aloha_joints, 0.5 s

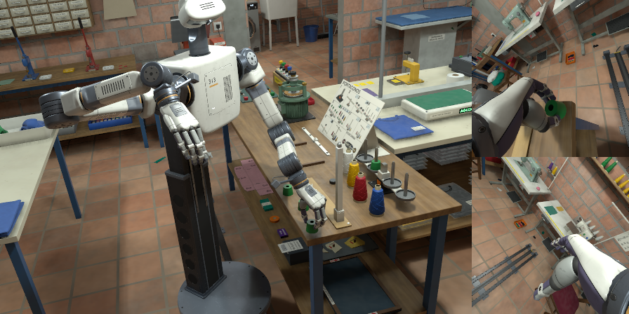R joints 65 110 -39 135 -92 79 -132, 359 -420 475, 0 -1 -100, 96 -29 0, 96, tips 15 -12 123, 21 106 124, 4 106 125, -13 107 122, -28 104 102. L joints 23 9 -54 91 -3 -71 47, 506 -29 50, 0 0 -100, -98 17 0, 31, tips 15 -22 124, 24 -67 126, 6 -68 125, -10 -40 62, -21 -39 55. Torso joints 830. Base. Camera 1143 -1187 976, -57 69 -44, 80 59 -10
[0.400, 0.151, -0.951, 1.585, -0.051, -1.236, 0.825, 0.32, 0.015, -0.022, 0.124, 0.024, -0.067, 0.126, 0.006, -0.068, 0.125, -0.010, -0.040, 0.062, -0.021, -0.039, 0.055, 1.141, 1.918, -0.674, 2.349, -1.597, 1.371, -2.304, 1.00, 0.015, -0.012, 0.123, 0.021, 0.106, 0.124, 0.004, 0.106, 0.125, -0.013, 0.107, 0.122, -0.028, 0.104, 0.102, 0.830, 0.000, 0.000, 0.000]

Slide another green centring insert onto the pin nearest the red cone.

[0.407, 0.152, -0.944, 1.614, -0.042, -1.268, 0.814, 0.17, 0.016, -0.037, 0.121, 0.023, -0.060, 0.124, 0.006, -0.061, 0.123, -0.009, -0.041, 0.057, -0.021, -0.040, 0.052, 1.141, 1.918, -0.674, 2.349, -1.597, 1.371, -2.304, 1.00, 0.015, -0.012, 0.123, 0.021, 0.106, 0.124, 0.004, 0.106, 0.125, -0.013, 0.107, 0.122, -0.028, 0.104, 0.102, 0.830, 0.000, 0.000, 0.000]
